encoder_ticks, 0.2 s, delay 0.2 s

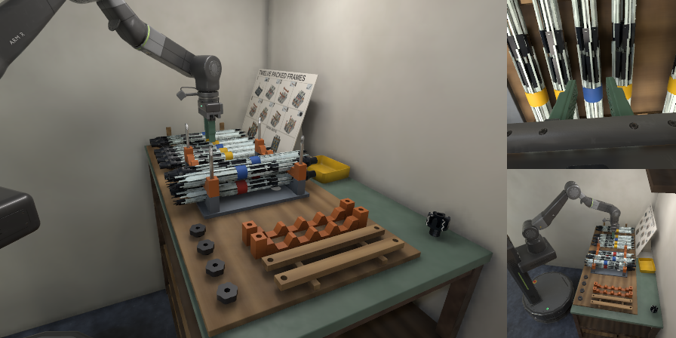R joints 16 63 53 0 64 -152, 681 -248 81, 0 0 -100, 70 71 0, 37. Torso joints 443. Base. Camera -151 -734 343, 87 34 -37, 37 -93 1
2232,2761,2647,2048,2781,321,37,443,0,0,2048

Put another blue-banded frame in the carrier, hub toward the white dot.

2232,2782,2650,2049,2756,321,37,443,0,0,2048
